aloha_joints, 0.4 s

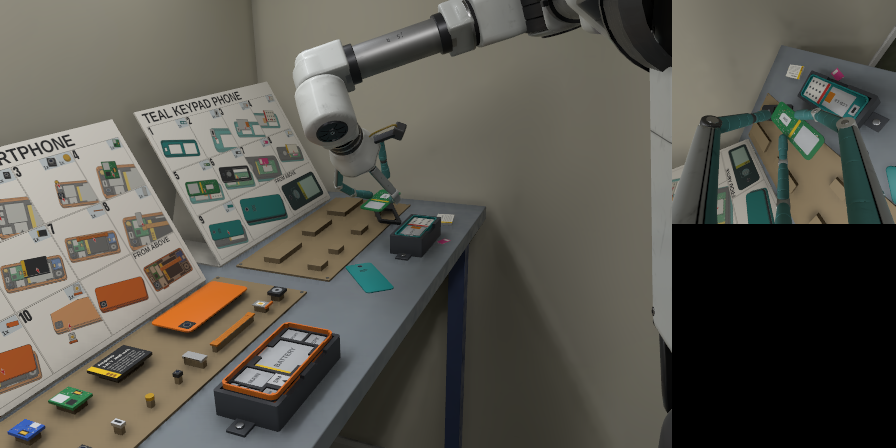R joints 41 91 -56 102 -139 99 123, 320 -733 98, -19 -76 -63, 21 59 -78, 41, tips 0 -29 200, 23 12 202, -23 11 202. Torso joints 368. Base. Camera 204 380 431, 17 -93 -33, -99 -17 -4
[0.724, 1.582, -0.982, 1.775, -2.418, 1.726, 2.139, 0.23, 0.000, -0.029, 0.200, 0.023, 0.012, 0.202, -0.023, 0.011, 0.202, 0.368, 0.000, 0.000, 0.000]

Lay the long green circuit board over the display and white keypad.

[0.643, 1.722, -1.066, 1.954, -2.373, 1.624, 2.306, 0.15, 0.000, -0.029, 0.200, 0.015, 0.011, 0.200, -0.015, 0.011, 0.200, 0.368, 0.000, 0.000, 0.000]
